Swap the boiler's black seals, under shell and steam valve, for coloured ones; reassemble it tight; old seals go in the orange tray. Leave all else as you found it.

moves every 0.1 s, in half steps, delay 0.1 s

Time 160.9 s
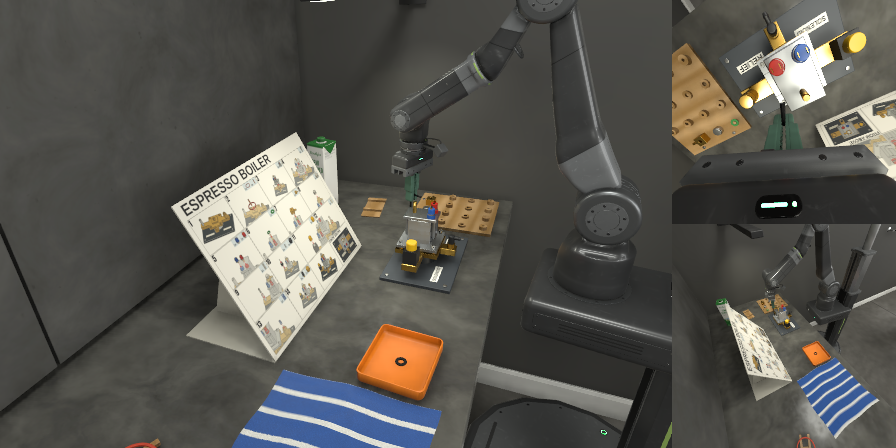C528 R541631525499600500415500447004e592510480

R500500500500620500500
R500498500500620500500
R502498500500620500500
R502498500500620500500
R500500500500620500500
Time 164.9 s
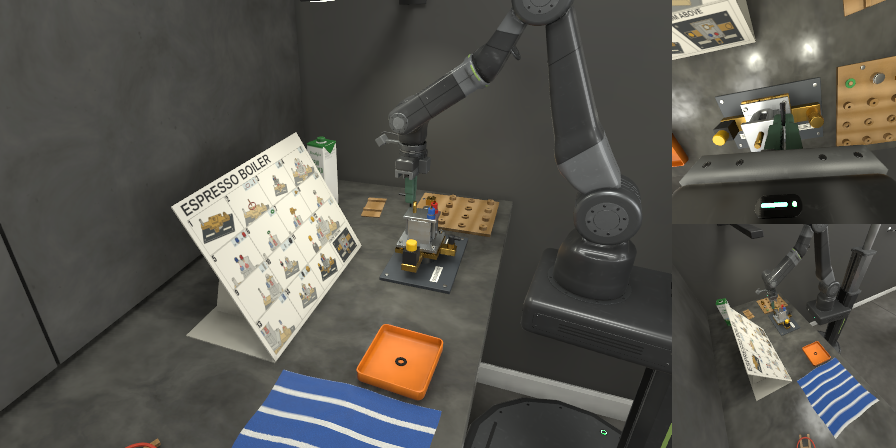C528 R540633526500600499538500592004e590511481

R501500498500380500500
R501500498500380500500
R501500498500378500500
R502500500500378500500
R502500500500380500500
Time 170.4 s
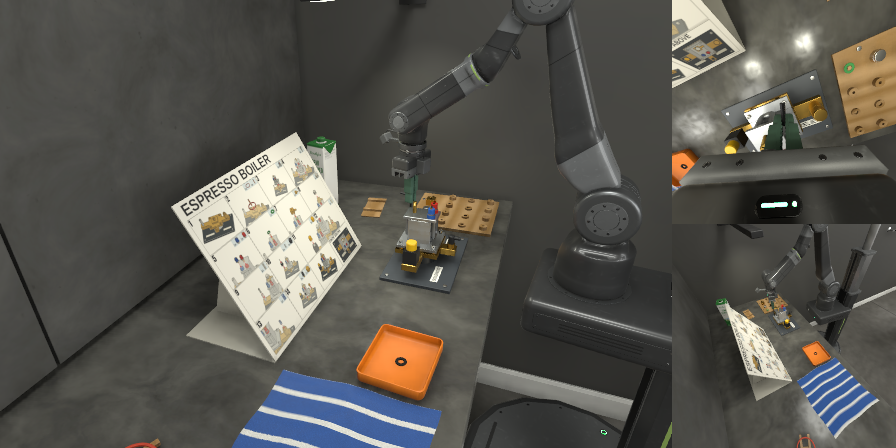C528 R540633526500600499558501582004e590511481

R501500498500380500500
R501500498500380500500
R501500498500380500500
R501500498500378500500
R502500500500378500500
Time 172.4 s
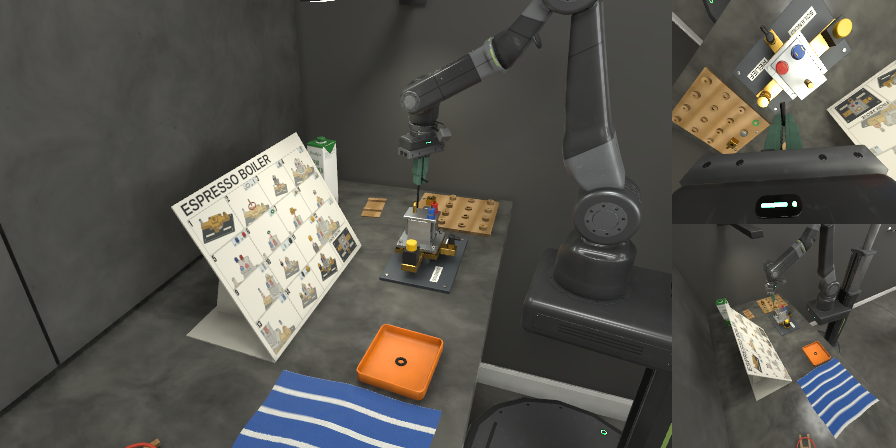C528 R547621529498600503408500460004e601507476

R555496526506616501500
R557500526506616499500
R555504524505610497500
R554510522505606495500
R554516520505610495500
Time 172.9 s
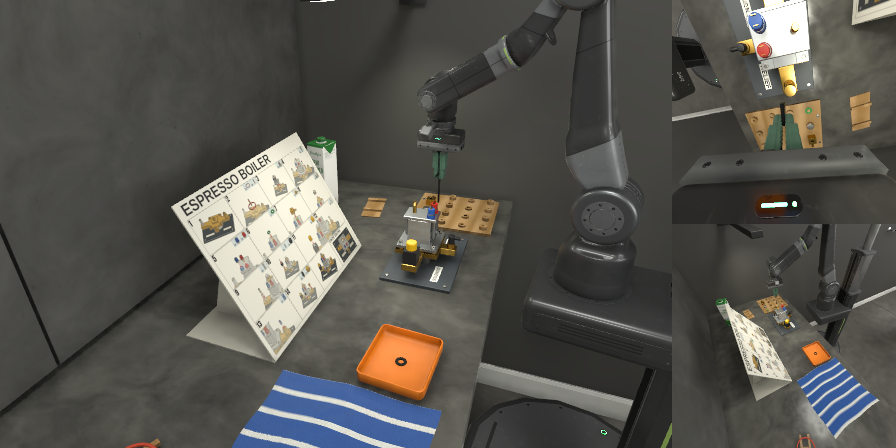C528 R562621536505600507419500558004e606505476

R556520522504614493500
R556522522503616493500
R556522522502616491500
R556522520500618492500
R556522520498618492500
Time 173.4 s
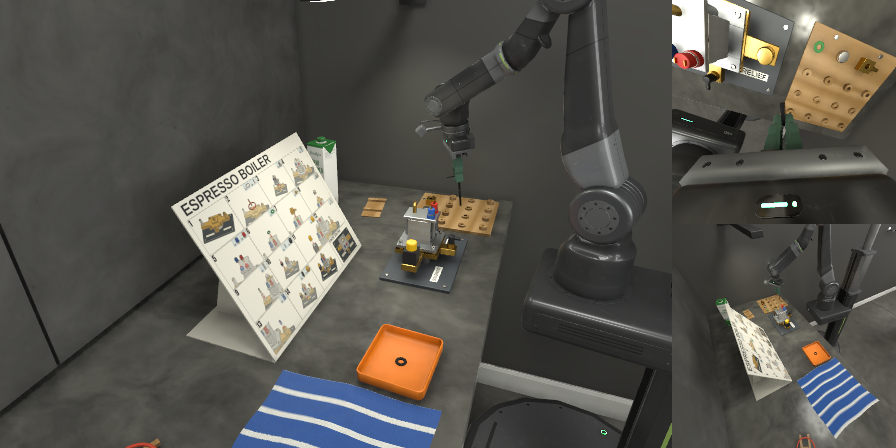C528 R577627542515599498511500599004e605507483

R555520518497616495500
R554520518497616495500
R552522519495616495500
R550522519493616496500
R548522522493616497500
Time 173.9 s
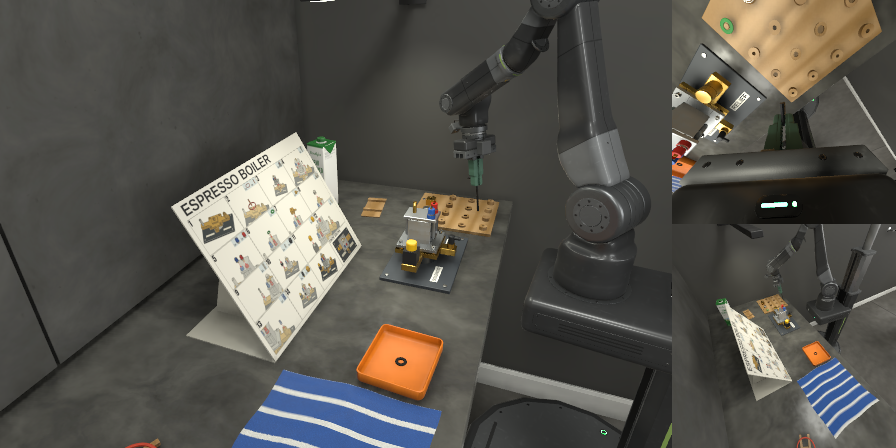C528 R591633547507598479593501537004e606510495

R544526521494610499500
R535540517496586501500
R523550509498556500500
R511534504500528500500
hold
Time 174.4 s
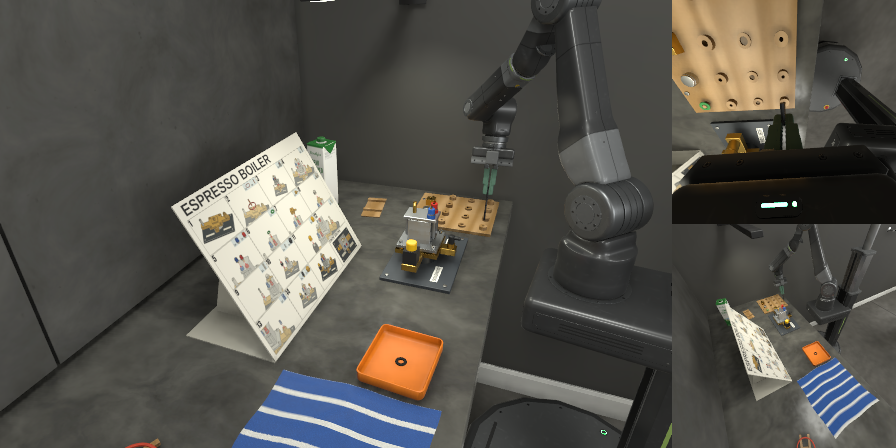C528 R600643551489596476592500462004e611514506

hold
hold
R500500498
hold
hold
R499500496
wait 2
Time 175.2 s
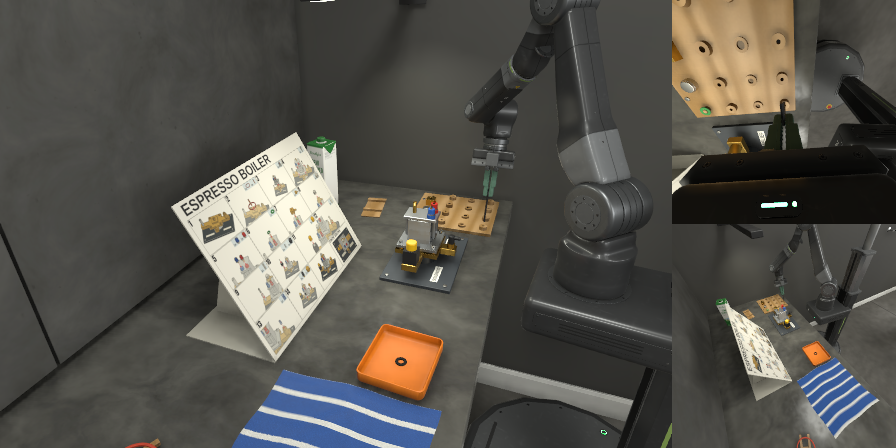C528 R600643552489597476592501461004e611514507

R500498498
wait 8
R501498498
hold
hold
hold
R495500489
R494502481
R494504483
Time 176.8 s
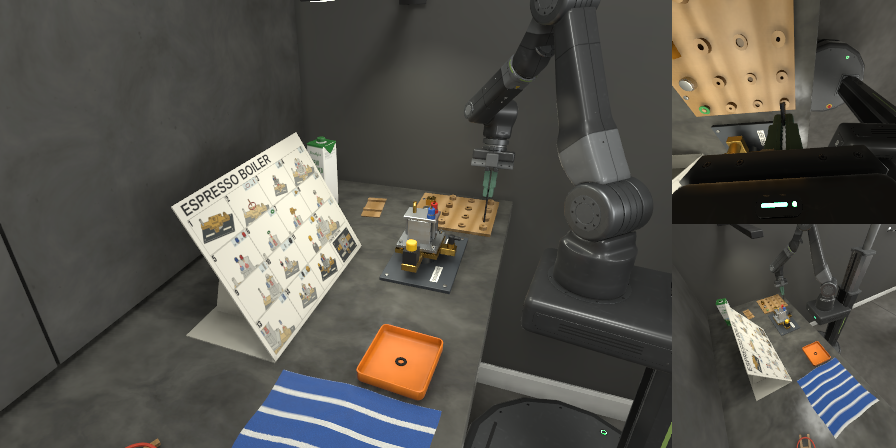C528 R600643550489597476592501461004e611514507

R498504490
R499504496
R500506498
hold
R501504498
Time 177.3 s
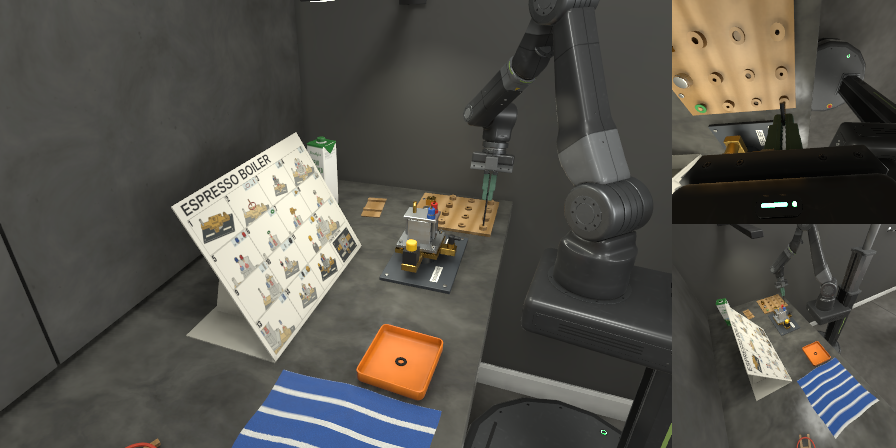C528 R599645549489597476592501461004e611514507

R502504500
hold
R502502500
hold
hold
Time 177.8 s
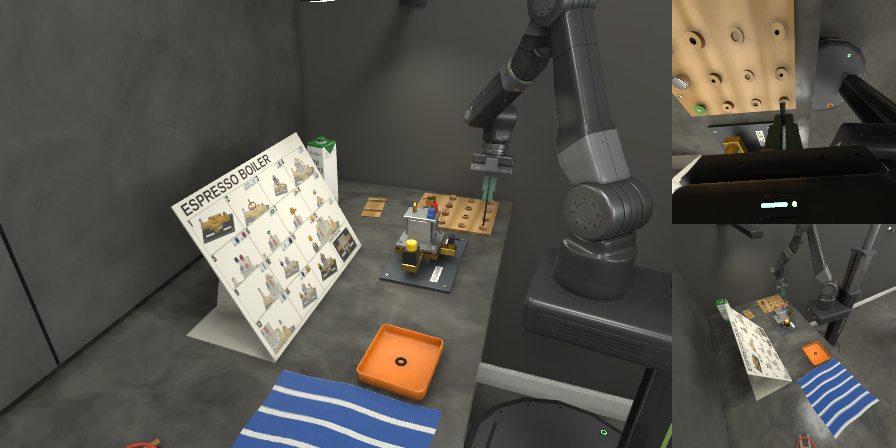C528 R599646549489596476592501461004e610515508

hold
R498500490511500493500
R494502483519500492500
R494504481521500491500
R495504487513500495520
hold
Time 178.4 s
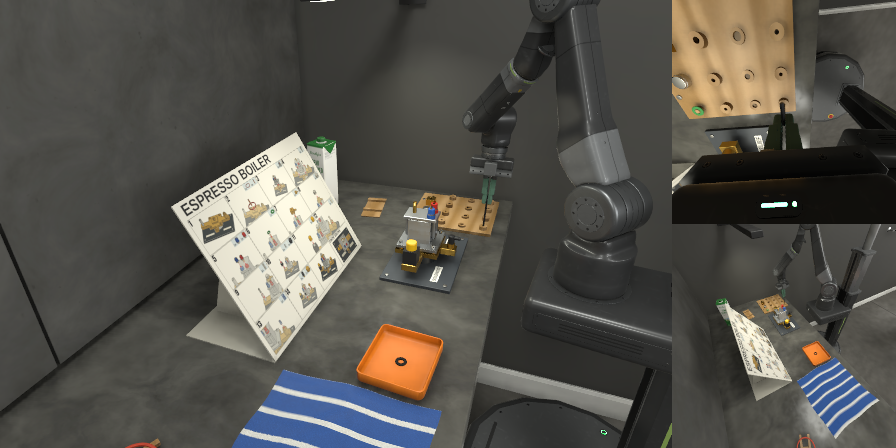C528 R598647547494599488592501461004e609512502

R499500496
hold
hold
hold
hold
hold
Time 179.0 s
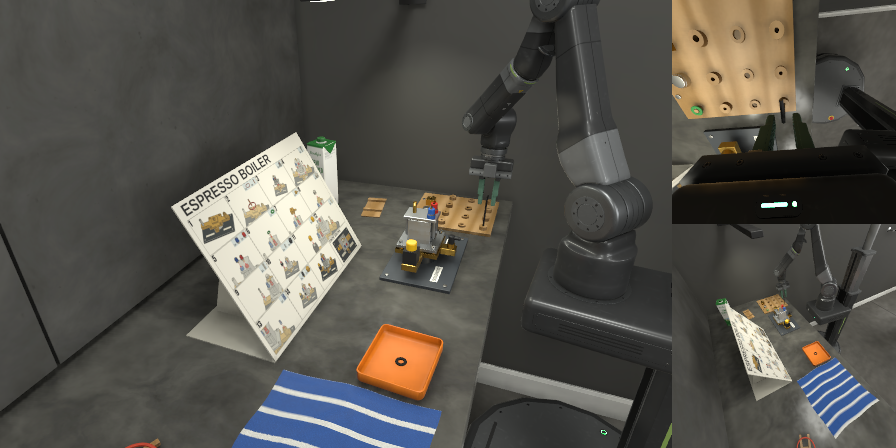C528 R598647546494599488592501461024e609512501

R502466501
R500436502502498500500
R485436489502484500500
R462454470501464498540
R431460452504440499540
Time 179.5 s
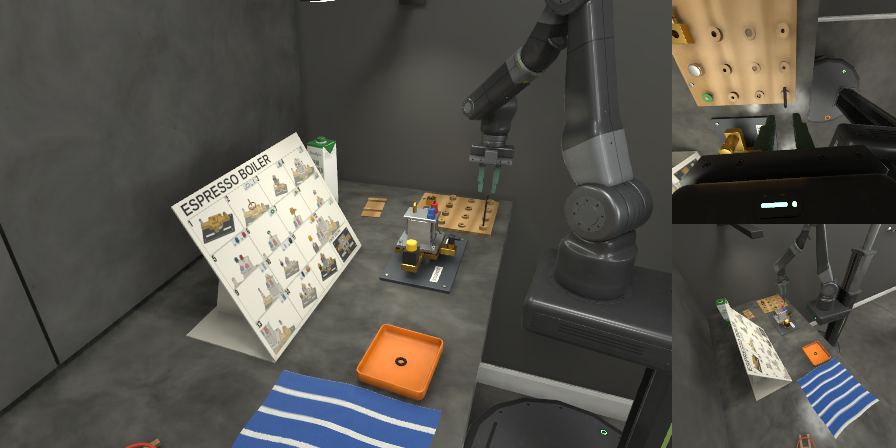C528 R596636545496599489595501468024e612508494

R409460437506422499540
R401460428508414500540
R401460428507412503540
R407464433505418503520
R410470439505424503500
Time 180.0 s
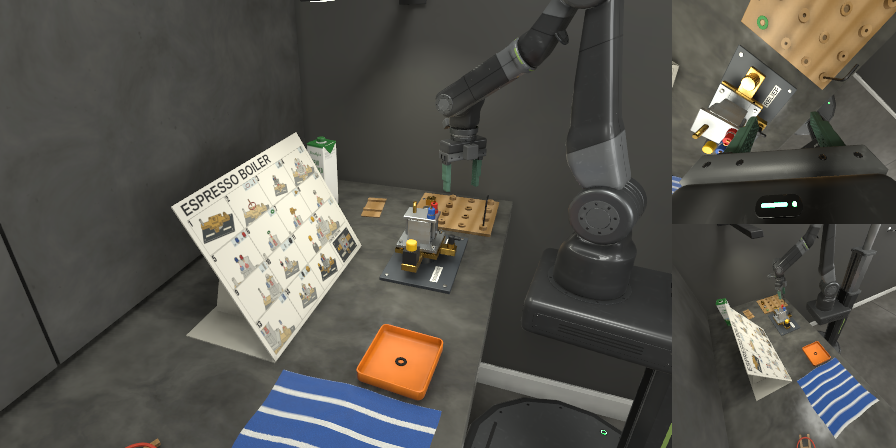C528 R572626529502600495592500539076e610505478

R410482441503424505500
R412492440503424505500
R420504447503432505500
R434510454501444506500
R461508474499466504500
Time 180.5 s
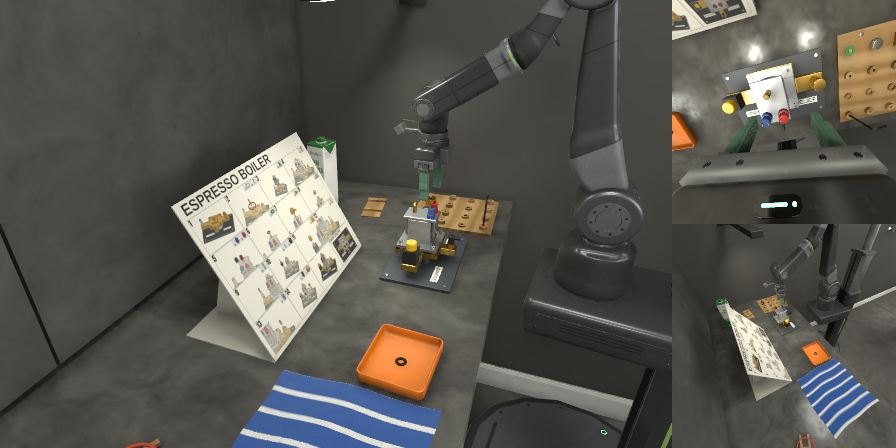C528 R549623514501600500548499588076e606505471

R488502491
hold
hold
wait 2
R500500502
hold
